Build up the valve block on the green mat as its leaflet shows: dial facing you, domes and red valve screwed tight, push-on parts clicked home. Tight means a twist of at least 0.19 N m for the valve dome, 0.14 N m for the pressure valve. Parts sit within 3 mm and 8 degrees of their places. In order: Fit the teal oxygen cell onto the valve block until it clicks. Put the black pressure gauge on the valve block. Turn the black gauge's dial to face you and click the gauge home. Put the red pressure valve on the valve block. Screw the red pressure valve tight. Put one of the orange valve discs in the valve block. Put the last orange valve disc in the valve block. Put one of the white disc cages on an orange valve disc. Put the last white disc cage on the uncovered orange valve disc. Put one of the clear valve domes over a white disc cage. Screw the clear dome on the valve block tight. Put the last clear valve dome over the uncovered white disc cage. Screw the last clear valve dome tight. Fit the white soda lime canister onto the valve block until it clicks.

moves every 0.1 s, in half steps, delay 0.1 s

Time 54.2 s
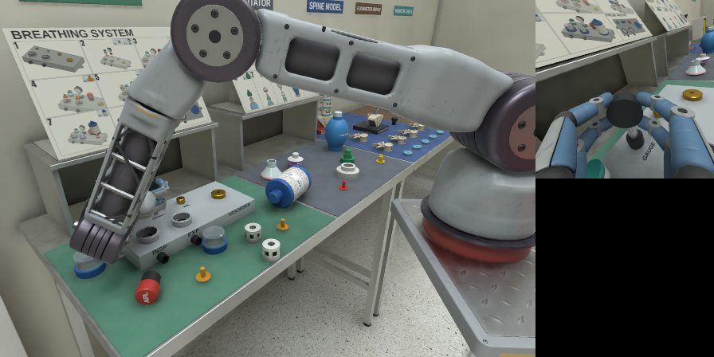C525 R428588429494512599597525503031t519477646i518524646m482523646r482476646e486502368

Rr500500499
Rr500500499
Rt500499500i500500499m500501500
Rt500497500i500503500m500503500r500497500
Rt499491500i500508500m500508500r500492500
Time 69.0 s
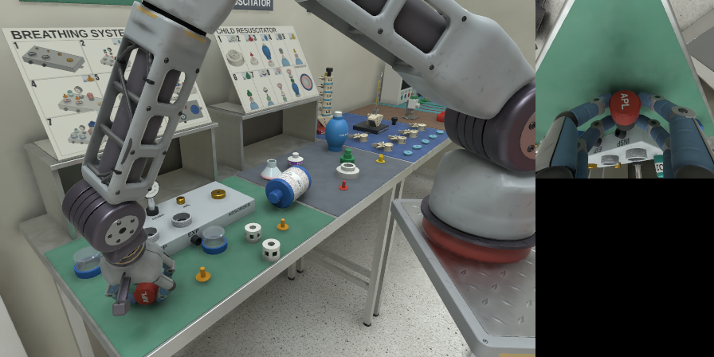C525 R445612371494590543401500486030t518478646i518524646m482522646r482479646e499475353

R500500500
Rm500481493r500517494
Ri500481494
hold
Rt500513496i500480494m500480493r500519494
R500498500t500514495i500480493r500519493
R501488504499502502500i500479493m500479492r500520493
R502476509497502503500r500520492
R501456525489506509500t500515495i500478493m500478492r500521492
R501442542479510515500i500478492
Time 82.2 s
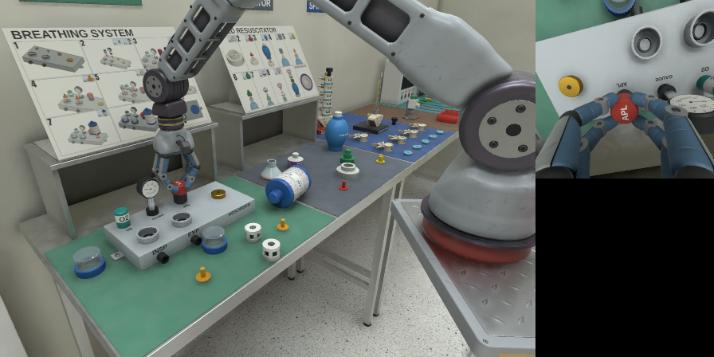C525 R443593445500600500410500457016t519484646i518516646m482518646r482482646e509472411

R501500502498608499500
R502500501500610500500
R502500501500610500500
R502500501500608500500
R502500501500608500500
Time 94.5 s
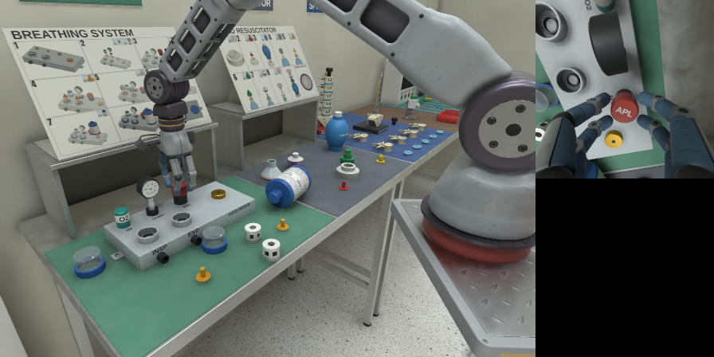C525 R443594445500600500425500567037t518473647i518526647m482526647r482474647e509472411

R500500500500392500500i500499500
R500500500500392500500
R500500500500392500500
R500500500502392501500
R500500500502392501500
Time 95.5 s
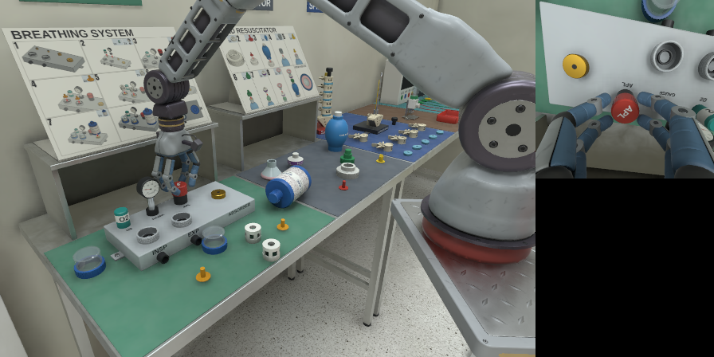C525 R443594445500600500457500410035t518474647i518525647m482526647r482474647e509472411

R500500500500392500500
R500498500502392501500
R500500500502392501500t500502500i500498500m500498500r500502500
R500500500500392500500t500505500i500494500m500495500r500506500
R500500500500400500500t500505500m500495500
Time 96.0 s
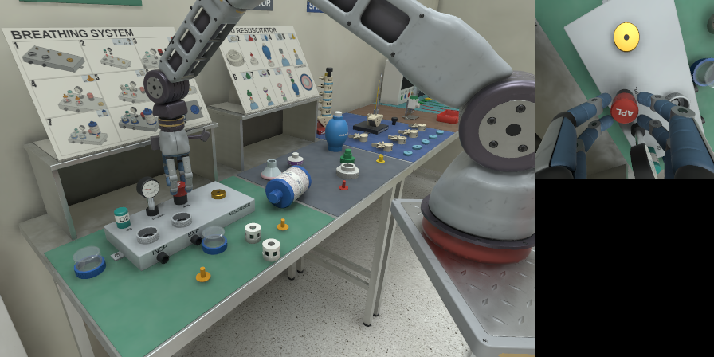C525 R443594445500600500551500414033t518475647i518525647m482525647r482475647e509472411

R500500500500436500500t500505500i500494500m500495500r500506500
R500500500500474500500t500505500i500494500m500495500r500506500
Rt500505500i500494500m500495500r500506500
Rt500501499i500498499m500498499r500503499
Rt500505498i500492497m500492497r500509497
Rt500509496i500485494m500486494r500515494
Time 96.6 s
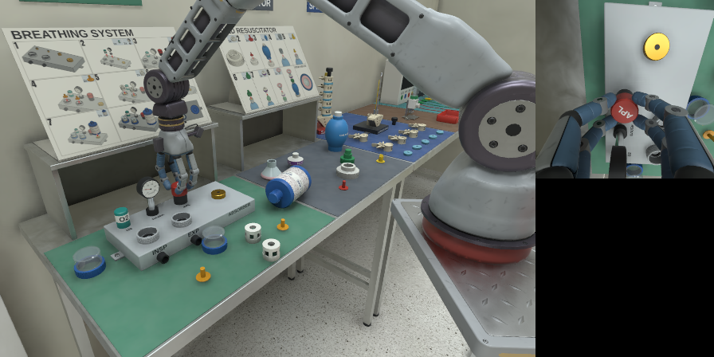C525 R443594445500600499580500440021t518481647i518518647m482519647r482481647e509472411

Rt500512496i500482493m500483494r500518493
hold
R500500500500508500500t500510496i500484493
R500500500500544500500r500517493
R500500500500584500500
R500500500500604500500
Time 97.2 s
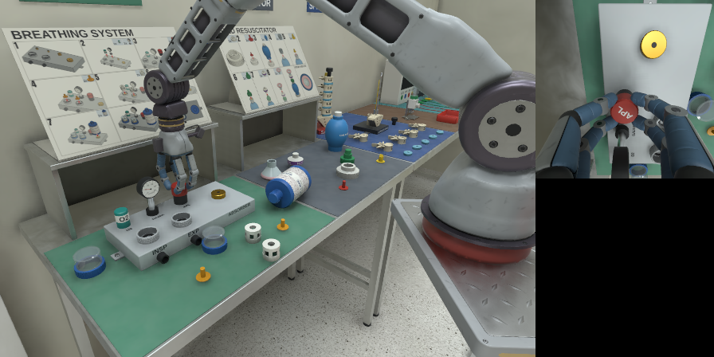C525 R443594445500600499565500424017t519483646i518516646m482517646r482482647e509472411

R500498500500608500500
R500498500500608500500
R500500500500610500500
R500500500498610499500
R500498500498610499500
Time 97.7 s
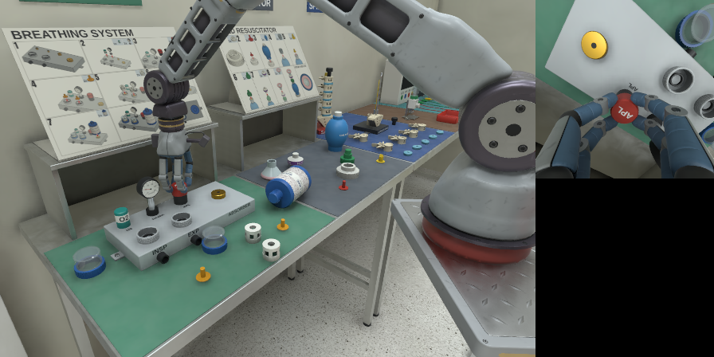C525 R443594445500600500483500401017t519483646i518516646m482517646r482482646e509472411

R502498501500608500500
R502500501500608500500
R502500501500610500500
R502498501498610499500
R502498501498610499500
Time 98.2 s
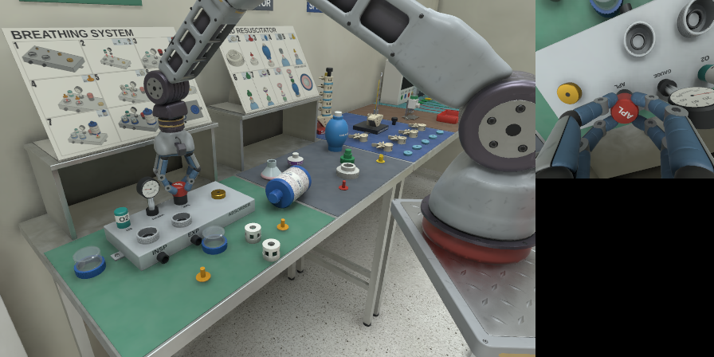C525 R443594445500600500405500469017t519483646i518517646m482518646r482483646e509472411

R502500501498610499500
R502498501500608500500
R502498501500608500500
R502498501500610500500
R502498501498610499500t500507498i500488496m500488496r500512496
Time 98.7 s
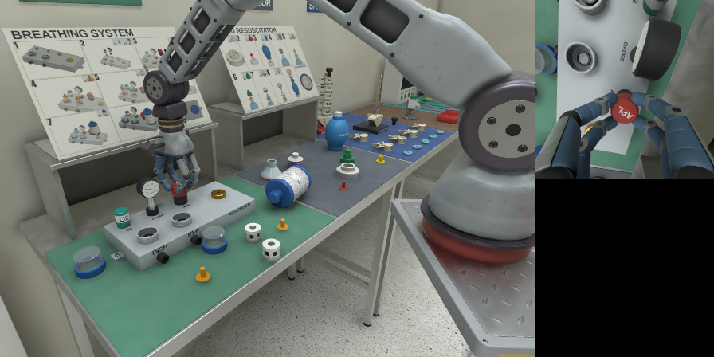C525 R443594445500600500416500554017t519483646i518517646m482518646r482483646e509472411

R502498501498610499500t500502500i500496499m500496499r500504499
R502498501498602499500t500499500i500501500m500501500r500499500
R502500501500566500500
Rm500501500
R502500501500496500500t500500499i500501500r500499500
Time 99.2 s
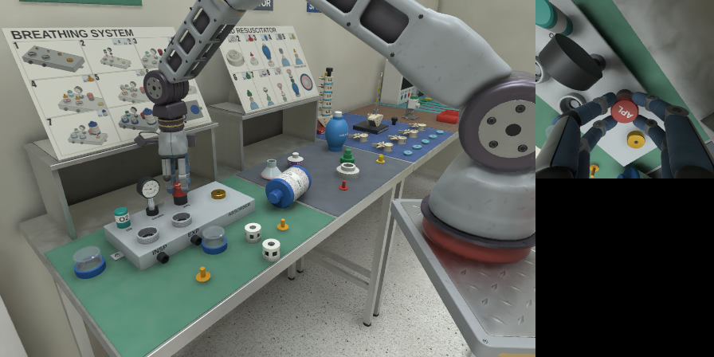C525 R443594445500600500487500599021t519481646i518518647m482519647r482481647e509472411

R502500501500478500500t500497500i500503500m500503500r500497500
R500500500500444500500t500493500i500508500m500507500r500493500
R501500498500410500500t499492501i500508500m500506500
R500500500500394500500t499495500i500505500r500496500
R500500500500390500500t500499500i500501500r500499500
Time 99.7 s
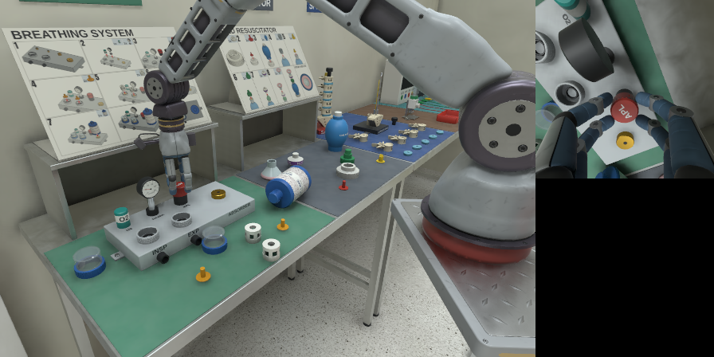C525 R443594445500600500453500588033t519475646i518525647m482525647r482475647e509472411

R500500500500390500500
R500500500500390500500
R500500500502390501500
R500500500502390501500
R500498500500390500500
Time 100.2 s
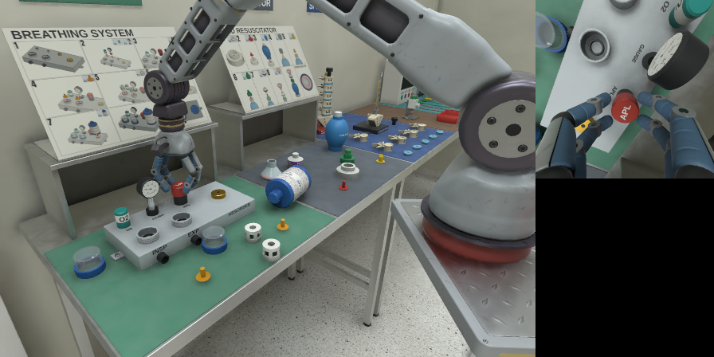C525 R443594445500600500400500509036t519474646i518526647m482526647r482474647e509472411

R500500500500390500500
R500500500500390500500
R500500500500390500500
R500500500502390501500
R500500500502390501500
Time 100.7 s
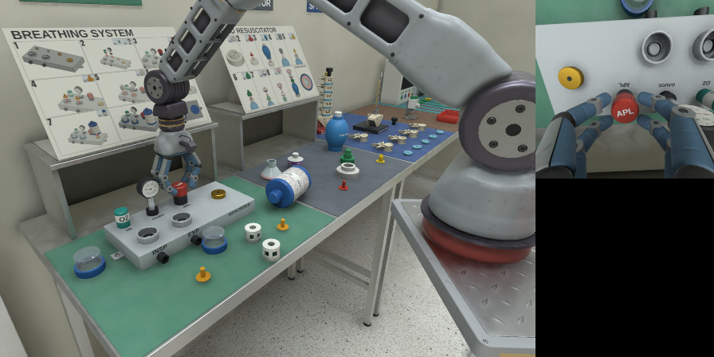C525 R443594445500600499439499421036t519474646i518526647m482526647r482474647e509472411

R500500500500390500500
R500502500501390498500t500501500i500498500m500498500r500502500
R500500500502390501500t500504500i500495500m500495500r500505500
R501500498502396501500i500495500r500505500
R500500500500434500500t500504500i500495500m500495500r500505500
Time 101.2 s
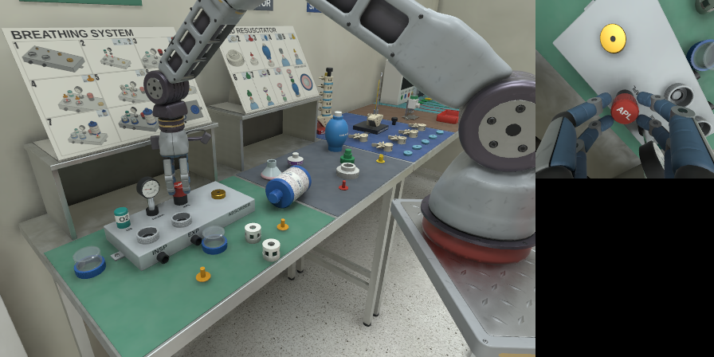C525 R443594445500600500542500409031t519476646i518523647m482523647r482477647e509472411

R500500500500474500500t500504500i500495500m500495500r500505500
Rt500504500i500495500m500495500r500505500
Rt500504501i500494500m500500499r500501500
Rt500502500i500499499m500501499
Rt500503498i500493497m500492497r500508497
